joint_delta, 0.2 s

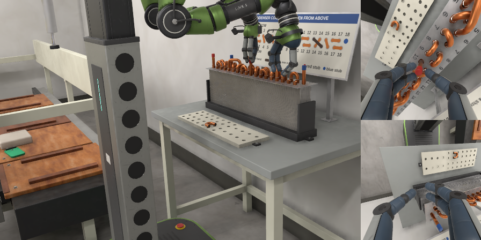R joints 22 -15 121 -21 -96 -116, 341 -324 284, 0 31 -95, 0 95 31, 18, tips 0 -18 145, 12 17 146, -12 17 147. L joints -34 7 95 -31 -85 -117, 478 7 271, -7 -5 -100, 86 50 -8, 16, tips 0 16 146, 12 -18 147, -12 -16 146. Torso joints 834. Base. Camera -520 -1291 522, 43 86 -29, 88 -46 -7

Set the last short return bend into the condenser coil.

R500499500500501501499t500500500i500500499m500499500 L500506539501462477502t500502500i500500500m500498500
